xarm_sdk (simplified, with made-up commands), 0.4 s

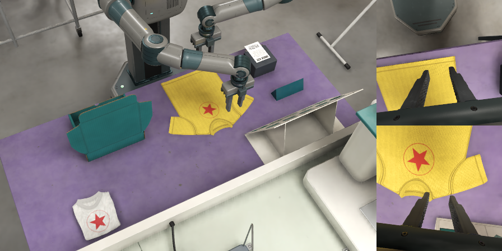R 708 59 93, 0 0 -100, 0 100 0, 46. L 415 69 94, 0 0 -100, 0 100 0, 46. Base. Camera 1621 -663 1669, -48 26 -84, 45 89 2
right.set_servo_cartesian([708.1, 59.2, 93.4, 179.8, -0.2, -180.0])
right.set_gripper_position(307)
left.set_servo_cartesian([415.5, 69.2, 93.9, 179.8, 0.3, -180.0])
left.set_gripper_position(307)
base.move(0.0, 0.0, 0.0)

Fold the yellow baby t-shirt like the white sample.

right.set_servo_cartesian([708.9, 60.5, 88.0, 179.9, 0.1, -180.0])
left.set_servo_cartesian([412.7, 60.6, 87.1, 179.8, 0.2, -180.0])
base.move(0.1, 0.0, 0.0)
